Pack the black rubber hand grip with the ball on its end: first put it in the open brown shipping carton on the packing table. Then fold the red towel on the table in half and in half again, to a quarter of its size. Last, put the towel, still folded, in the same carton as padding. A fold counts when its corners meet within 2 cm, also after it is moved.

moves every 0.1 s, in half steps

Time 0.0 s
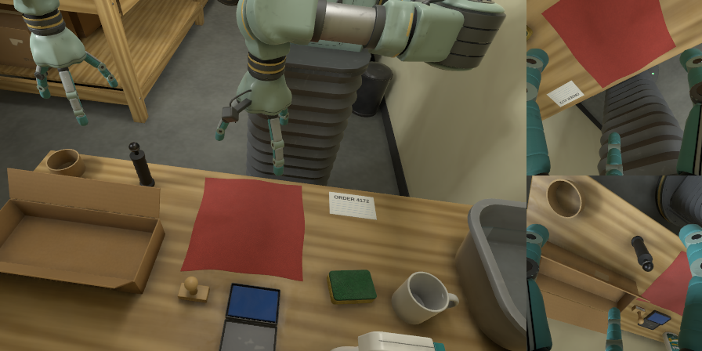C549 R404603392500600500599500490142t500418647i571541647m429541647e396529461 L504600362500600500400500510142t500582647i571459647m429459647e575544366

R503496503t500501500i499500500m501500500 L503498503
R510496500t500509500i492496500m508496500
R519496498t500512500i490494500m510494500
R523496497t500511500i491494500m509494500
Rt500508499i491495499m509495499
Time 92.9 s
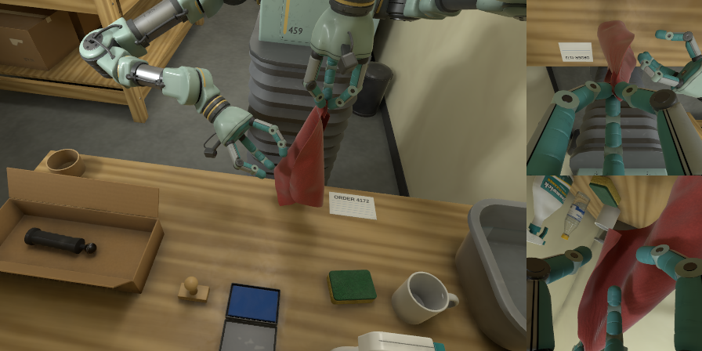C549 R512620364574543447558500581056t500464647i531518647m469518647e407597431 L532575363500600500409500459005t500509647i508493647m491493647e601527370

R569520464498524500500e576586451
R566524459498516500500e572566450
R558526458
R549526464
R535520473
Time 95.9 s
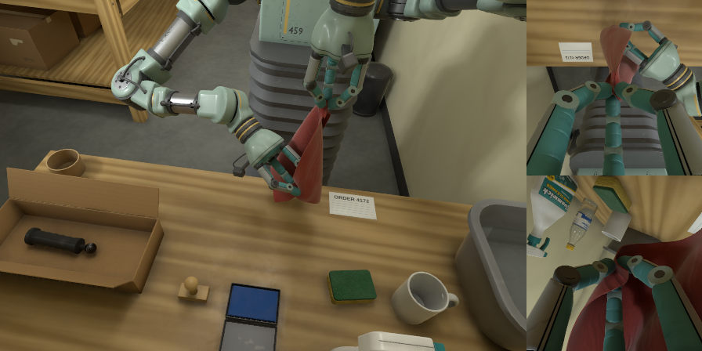C549 R526626354569542441565500576004t500493646i509506648m490506648e424613420 L532575363500600500409500459005t500509647i508493647m491493647e601527370

hold
hold
R500498502
hold
hold
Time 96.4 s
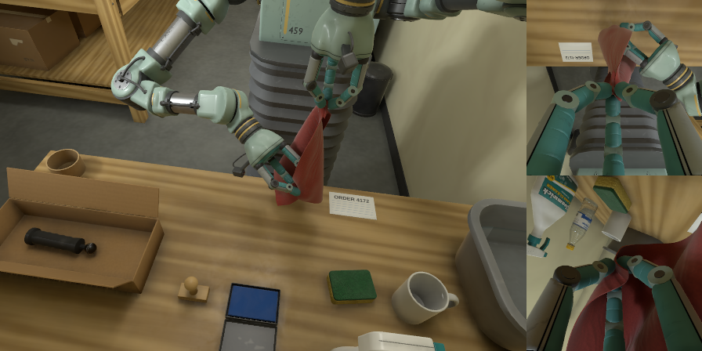C549 R526626354569542441565500576004t500493646i509506648m490506648e424613420 L532575363500600500409500459005t500509647i508493647m491493647e601527370

hold
hold
hold
hold
hold
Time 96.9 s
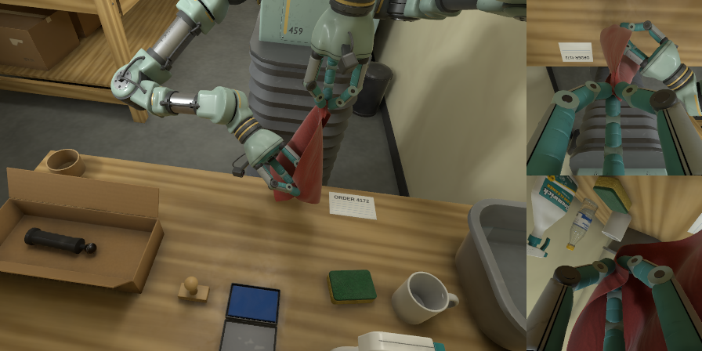C549 R526626354569542441565500576004t500493646i509506648m490506648e424613420 L532575363500600500409500459005t500509647i508493647m491493647e601527370

hold
hold
hold
hold
hold
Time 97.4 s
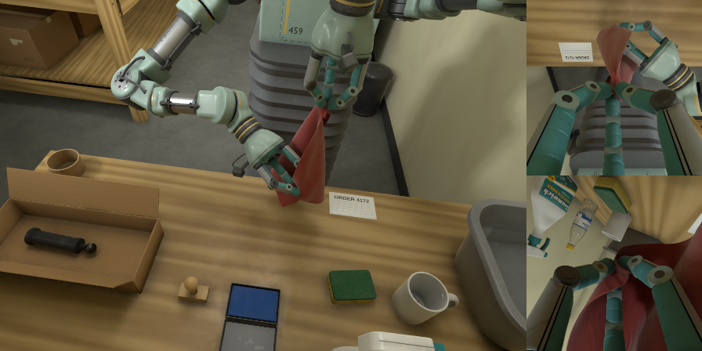C549 R526626354569542441565500576004t500493646i509506648m490506648e424613420 L532575363500600500409500459005t500509647i508493647m491493647e601527370

hold
hold
hold
hold
hold
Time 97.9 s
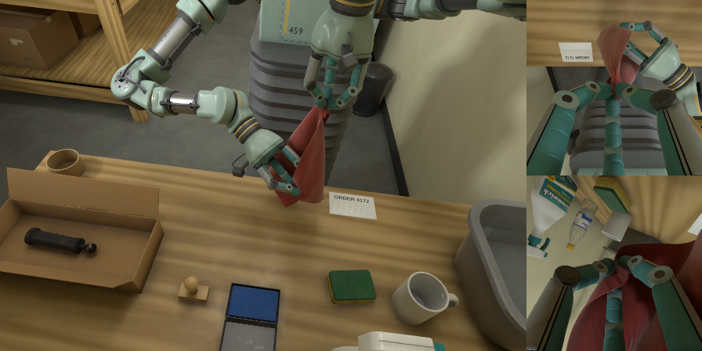C549 R526626354569542441565500576004t500493646i509506648m490506648e424613420 L532575363500600500409500459005t500509647i508493647m491493647e601527370

hold
hold
hold
hold
hold
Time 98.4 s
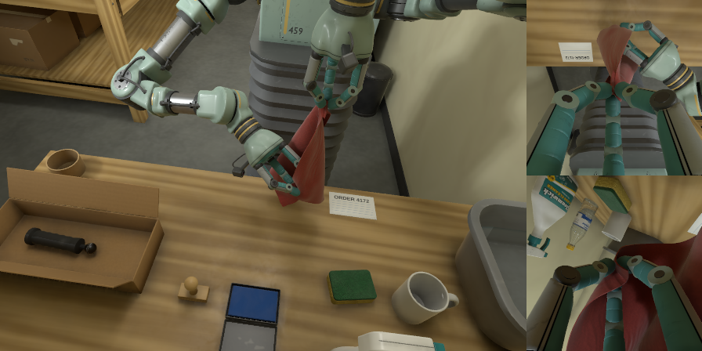C549 R526626354569542441565500576004t500493646i509506648m490506648e424613420 L532575363500600500409500459005t500509647i508493647m491493647e601527370

hold
hold
hold
hold
hold
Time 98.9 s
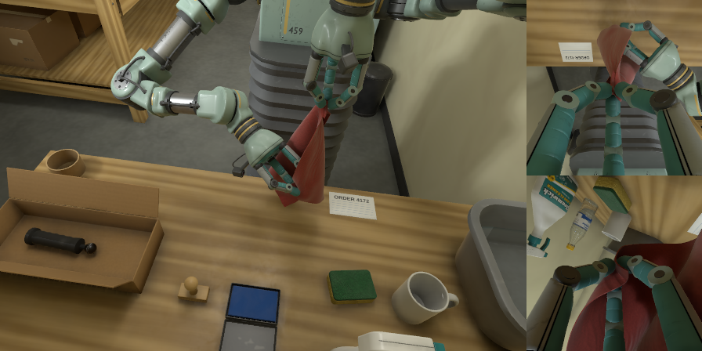C549 R526626354569542441565500576004t500493646i509506648m490506648e424613420 L532575363500600500409500459005t500509647i508493647m491493647e601527370

hold
hold
hold
hold
hold
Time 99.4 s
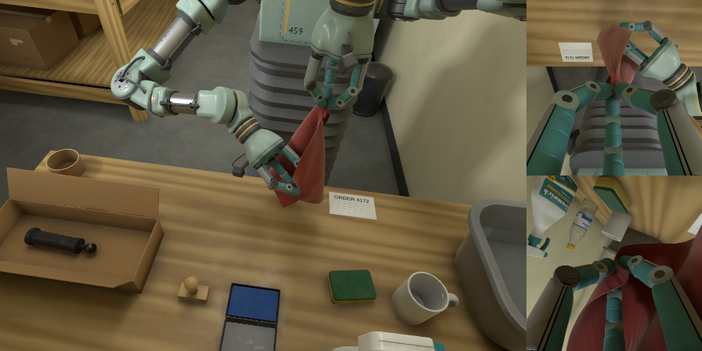C549 R526626354569542441565500576004t500493646i509506648m490506648e424613420 L532575363500600500409500459005t500509647i508493647m491493647e601527370

hold
hold
hold
hold
hold
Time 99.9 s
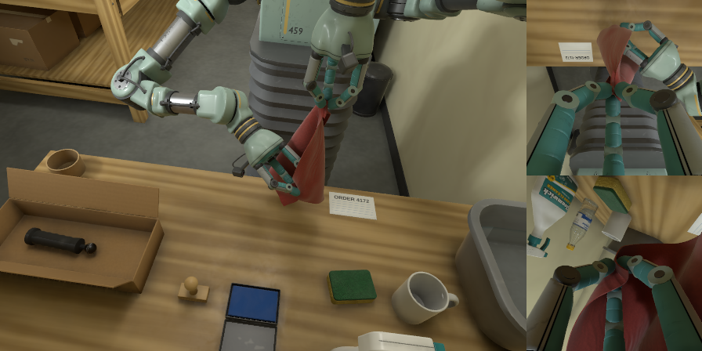C549 R526626354569542441565500576004t500493646i509506648m490506648e424613420 L532575363500600500409500459005t500509647i508493647m491493647e601527370

hold
hold
hold
hold
hold
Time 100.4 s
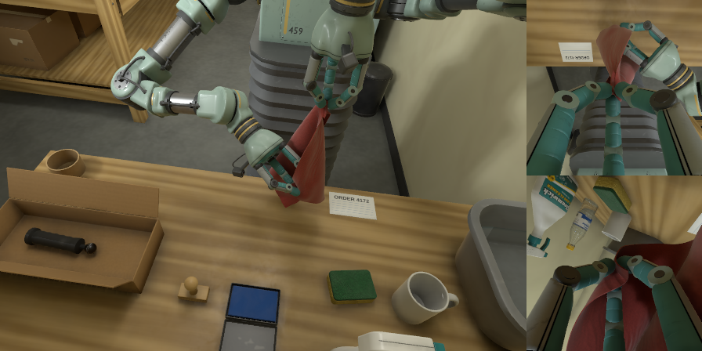C549 R526626354569542441565500576004t500493646i509506648m490506648e424613420 L532575363500600500409500459005t500509647i508493647m491493647e601527370

hold
hold
hold
hold
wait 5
R500496502500500502500
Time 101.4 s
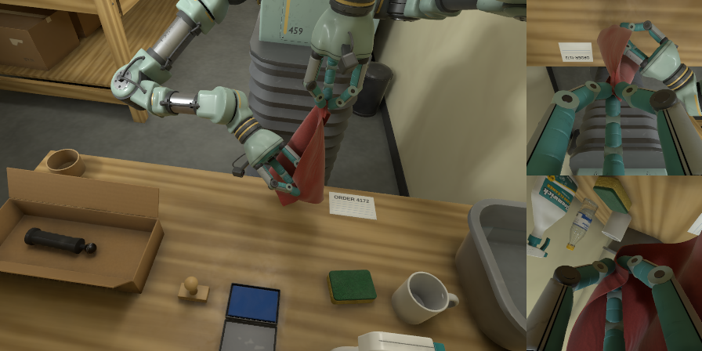C549 R526626354569542441565500576004t500493646i509506648m490506648e424613420 L532575363500600500409500459005t500509647i508493647m491493647e601527370

R496496501502500502500 L502498500
R490494500503498505500 L500498498500502502500
R484492497505496507500 L501498494
R477488495504494511500 L500498490500504500500
R469488493505494513500 L501498488500504500500
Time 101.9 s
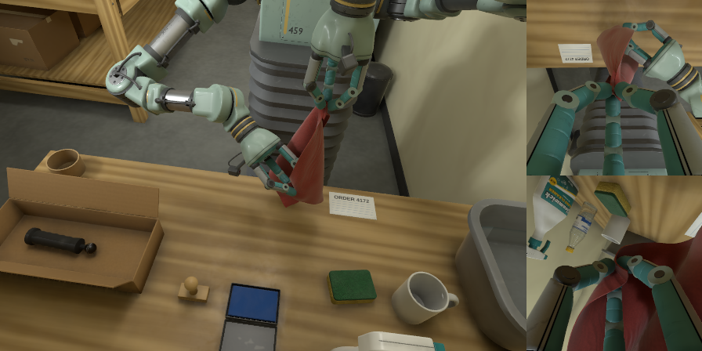C549 R524626353568545442565500576004t500493646i509506648m490506648e422609418 L532575362500600500408500460005t500509647i508493647m491493647e601527370

R461484489507494516500 L501498486498506500500
R455482488508492518500 L501498484498506500500
R454478488510490521500e471418475 L500500480498508500500
R450474487511490523500 L501502478500508500500
R446470484513488525500 L499504475500508500500
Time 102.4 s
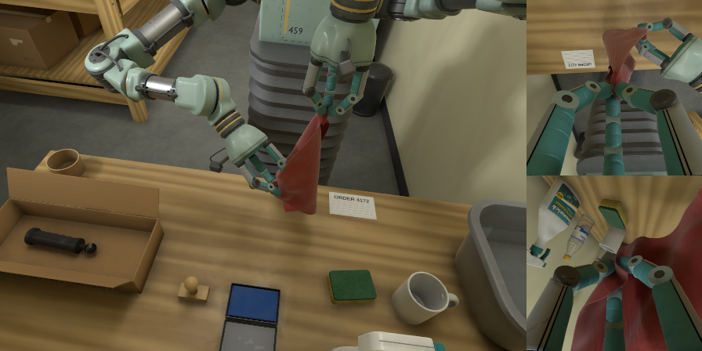C549 R514623350564557449559504580004t500493646i509506648m490506648e415595415 L532575358500600500407500464005t500509647i508493647m491493647e600526370

R444468484514488528500 L502504474500510500500
R442464483514486530500 L500506471500510500500
R442462483516486530500 L501506469500510502500
R443458481515486532500 L501510469500510502500
R445456482515486532500 L501510467500510502500
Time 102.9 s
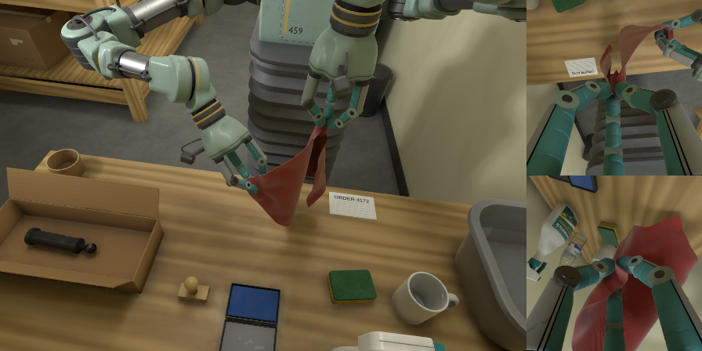C549 R501617347555574462550507586004t500493646i509506648m490506648e412578410 L531577351500600500404500471005t500509647i508493647m491493647e599527370

R449454483517486534500 L501514467500512500500
R450452483517486534500 L501514467498512500500
R455452482517484534500 L501516467498512500500
R457452482515484532500 L499518467498510500500
R461452481515486532500 L499520467500510500500
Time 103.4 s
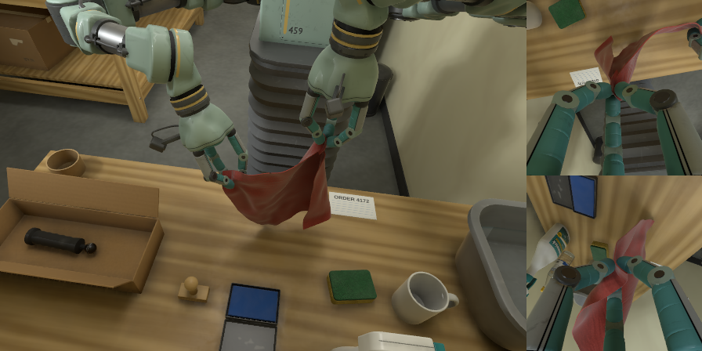C549 R490608343539589476539508592004t500492646i509506648m490506648e415562404 L531581344500600500402500479005t500509647i508493647m491493647e596529369

R465454482515486532500 L501522469500510500500
R469454483515486532500 L501520469500510500500
R475456484514486530500 L502520472500510500500
R480456487512488527500 L502520474500510500500
R484460488513490525500 L501520476500508502500
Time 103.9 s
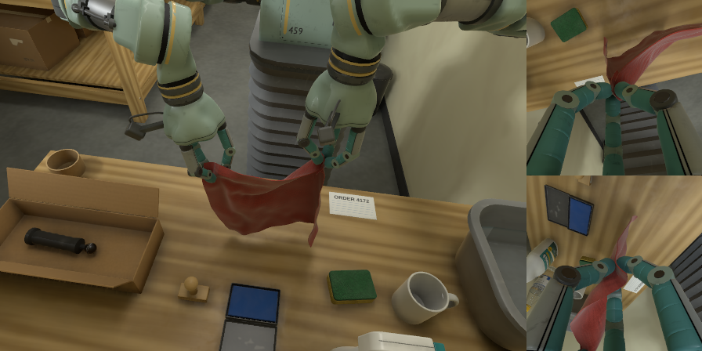C549 R483600339521597489528505596004t500492646i509506648m490506648e423548397 L530585337500600500401500486005t500509647i508493647m491493647e594532368

R486464489511490525500 L501520478498508502500
R490466490511490523500 L500518480498506502500
R494470490510492521500 L502518482498506500500
R495474493508492518500 L501514484500506500500
R497478493505494513500 L501512488
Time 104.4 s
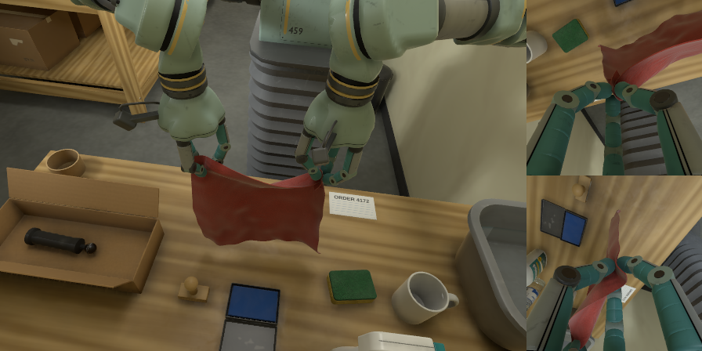C549 R480594337506600498521501598004t500492646i509506648m490506648e432539393 L530590332500600500400500491005t500509647i508493647m491493647e592534367

R499482496504496511500 L500510492500504500500
R500486498502498509500 L501506496
R500490500503498507500 L500504498
L502500500
hold
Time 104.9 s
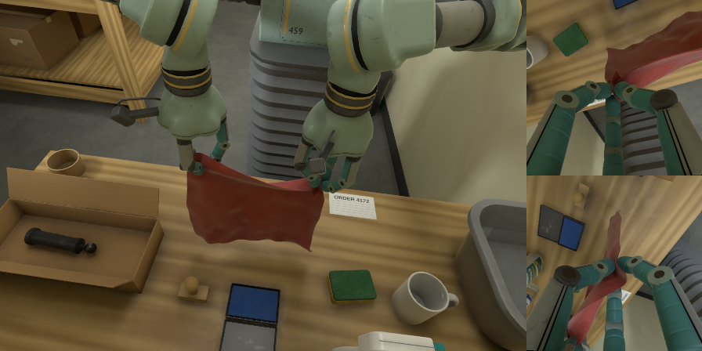C549 R479592336500600500519500598004t500492647i509506648m490506648e435535391 L530592330500600500400500493005t500509647i508493647m491493647e591535367

hold
hold
hold
hold
hold
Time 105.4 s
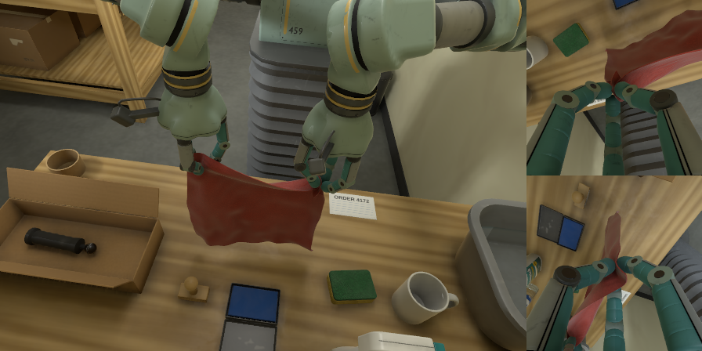C549 R479592336500600500519500598004t500492647i509506648m490506648e436535391 L530592330500600500400500493005t500509647i508493647m491493647e591535367

hold
hold
hold
hold
hold
hold
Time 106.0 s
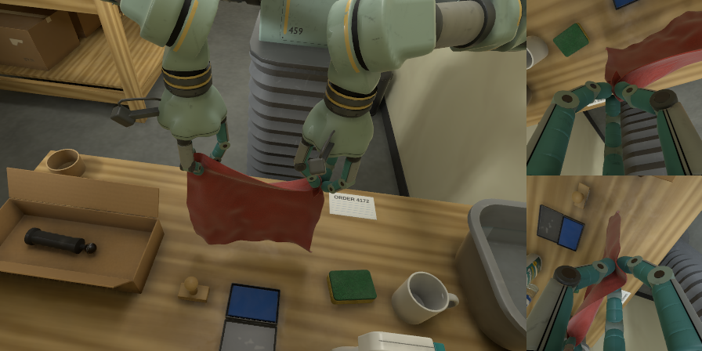C549 R479592336500600500519500598004t500492647i509506648m490506648e436535391 L530592330500600500400500492005t500509647i508493647m491493647e591535367

R503514507500498500500 L503514507500504500500
R502532511500496500500 L504532511
R502556521500494500500 L507552526500506500500
R503566531 L507560541500506500500
R507564553500496500500 L509558561e529550490
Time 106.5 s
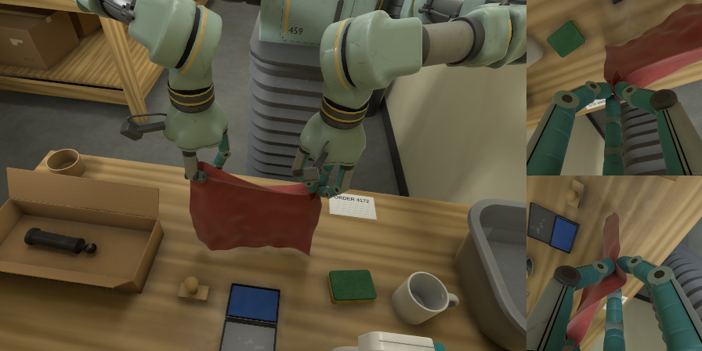C549 R479601339500600500516500599004t500492647i509506648m490506648e433540392 L530600334500600500400500496005t500509647i508493647m491493647e593540366

R509556572 L510550574e534546493
R510548584 L510546584e534542495
R511546588 L512546587
R512548587 L510548584
R510552584 L511552582
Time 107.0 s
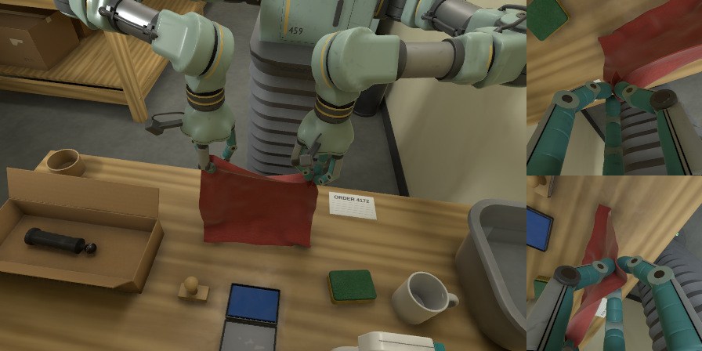C549 R481612355500600500516500599004t500492647i509506648m490506648e425547396 L532610351500600499400500496005t500509647i508493647m491493647e600548365

R511556582 L511554580502500500500
R509556580 L511556578
R511558580 L510558578
R510558578 L510558576
R511560578 L510560576
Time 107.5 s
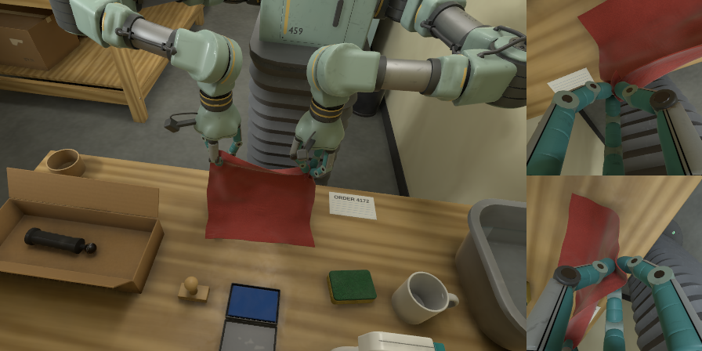C549 R483624371500600500516500599004t500492647i509506648m490506648e420555400 L534623366500600500400500496005t500509647i508493647m491493647e603557364

R510560576 L510560574
R510560576 L510560574
R509558572 L509556570
R509550561e492534507 L509548561
R508538549e497526503 L506536548
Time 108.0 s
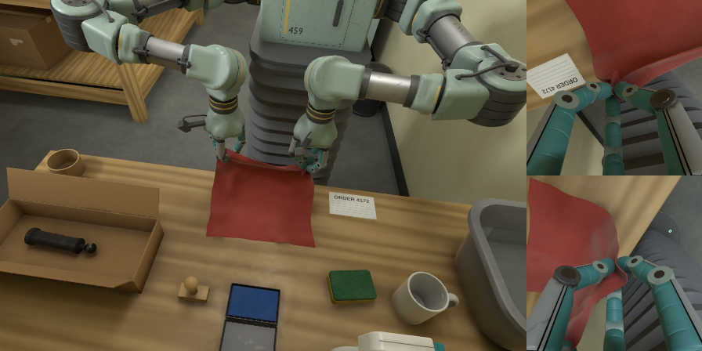C549 R484636385500600500516500599004t500492647i509506648m490506648e417564402 L535635380500600500400500496005t500509647i508493647m491493647e603566364

R505522532e498512502 L505522532
hold
L503502507
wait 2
R502498502
hold
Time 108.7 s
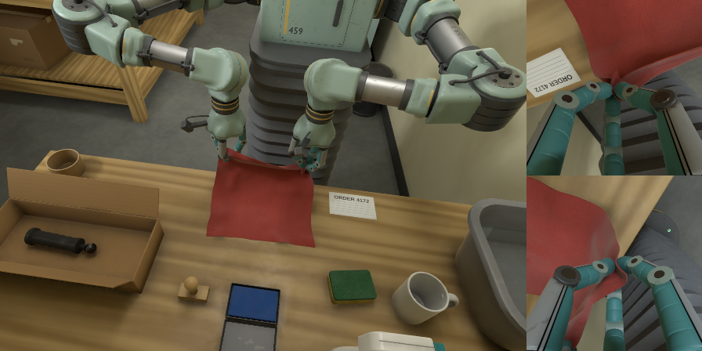C549 R484638388500600500516500599004t500492647i509506648m490506648e417566402 L535637383500600500400500496005t500509647i508493647m491493647e602569364

R501500494 L502500492
R499502477 L499504477
R497506456 L498510454
R493510437 L494514435
R492518426 L494522423
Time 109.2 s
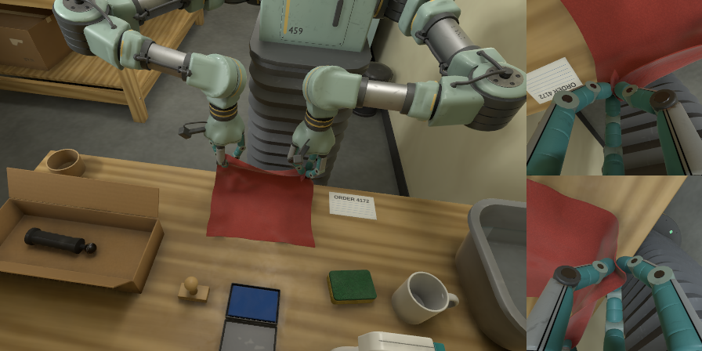C549 R484640382500600500516500599004t500492647i509506648m490506648e418566401 L535638377500600500400500496005t500509647i508493647m491493647e603569365

R490524422 L491528418
R490532422 L493536421
R492538425 L492540423
R491544428 L494546427
R492548433 L493552431
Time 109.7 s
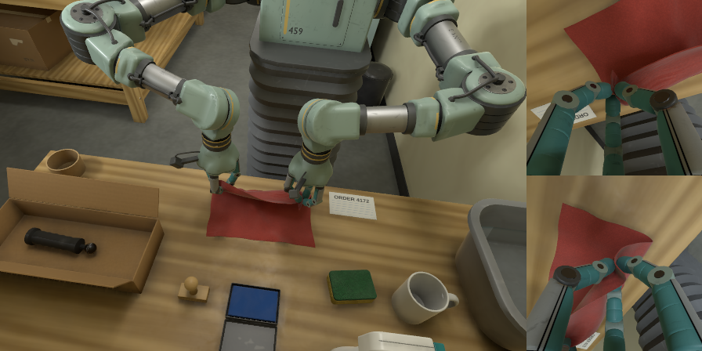C549 R482647366500600501515499599004t500492647i509506648m490506648e422569398 L533646360500600501400500496005t500509647i508493647m491493647e601572365

R492548441 L495554439
R494544452 L497550450
R495534466 L497536467
L500520484
hold
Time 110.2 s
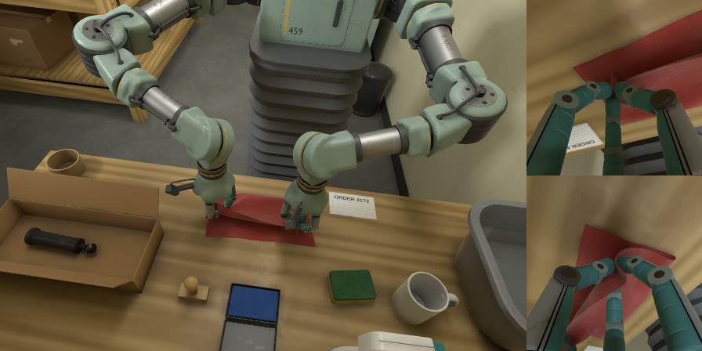C549 R480656356500600501516499599004t500492647i509506648m490506648e426574395 L532656350500600501400500496005t500509647i508493647m491493647e598577365

hold
hold
hold
R504500499 L504500499497500493500
R505502495 L505502497498500483500
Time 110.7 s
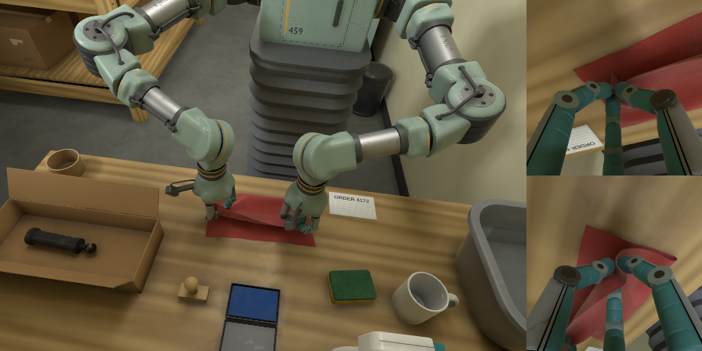C549 R480656356500600500516500599004t500492647i509506648m490506648e426574395 L532656350501600500400501496005t500509647i508493647m491493647e597577365

R508504492 L505504495495500474500
R508506490 L506504493496500471500e439494499
R508508492 L506506493497500475500e445496500
R506510493 L505508495498500479500
R501512494 L503512497
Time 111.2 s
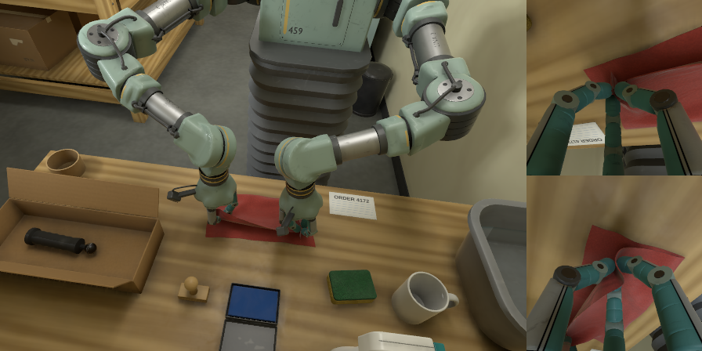C549 R481658354500600500515500599004t500492647i509506648m490506648e428575394 L533658348518598498402518496005t500509647i508493647m491493647e587575365

R497514493 L499516496
R497516493 L497518495
R497516495 L497518495
R497514495 L497514497
R497510495 L497510497
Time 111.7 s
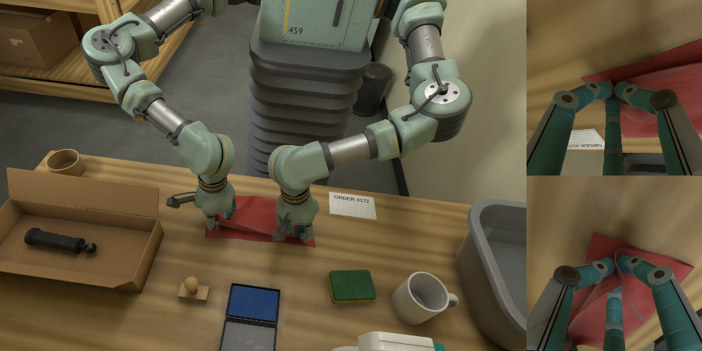C549 R480662352500600500516500599004t500492647i509506648m490506648e429578394 L532661347521598498402521496005t500509647i508493647m491493647e583578365

hold
hold
hold
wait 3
R503490507 L503492505
R504482511 L504484509
